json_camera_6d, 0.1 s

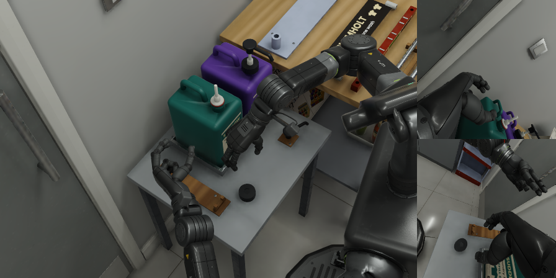R 101 52 1396, 9 55 83, -85 48 -23, 63, tips 15 8 124, 24 86 126, 6 86 125, -10 40 66, -21 39 59. L -76 22 1276, 29 -81 51, 95 20 -23, 50, tips 15 -14 124, 24 -79 126, 6 -80 126, -10 -40 66, -21 -39 60. Base. Camera 1397, -8 -55 -83
{"right": {"position": [0.101, 0.052, 1.396], "rotation": [0.523, 0.686, -0.506, -0.848, 0.479, -0.228], "gripper": 0.063, "thumb": [0.015, 0.008, 0.124], "index": [0.024, 0.086, 0.126], "middle": [0.006, 0.086, 0.125], "ring": [-0.010, 0.040, 0.066], "little": [-0.021, 0.039, 0.059]}, "left": {"position": [-0.076, 0.022, 1.276], "rotation": [-0.085, -0.551, -0.830, 0.952, 0.201, -0.231], "gripper": 0.050, "thumb": [0.015, -0.014, 0.124], "index": [0.024, -0.079, 0.126], "middle": [0.006, -0.080, 0.126], "ring": [-0.010, -0.040, 0.066], "little": [-0.021, -0.039, 0.060]}, "base": [0.000, 0.000, 0.000]}

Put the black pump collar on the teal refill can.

{"right": {"position": [0.106, 0.090, 1.443], "rotation": [0.575, 0.656, -0.489, -0.814, 0.519, -0.261], "gripper": 0.063, "thumb": [0.015, 0.008, 0.124], "index": [0.024, 0.086, 0.126], "middle": [0.006, 0.086, 0.125], "ring": [-0.010, 0.040, 0.065], "little": [-0.021, 0.040, 0.059]}, "left": {"position": [-0.076, 0.022, 1.276], "rotation": [-0.086, -0.550, -0.830, 0.952, 0.201, -0.231], "gripper": 0.050, "thumb": [0.015, -0.014, 0.124], "index": [0.024, -0.079, 0.126], "middle": [0.006, -0.079, 0.125], "ring": [-0.010, -0.040, 0.066], "little": [-0.021, -0.039, 0.060]}, "base": [0.000, 0.000, 0.000]}
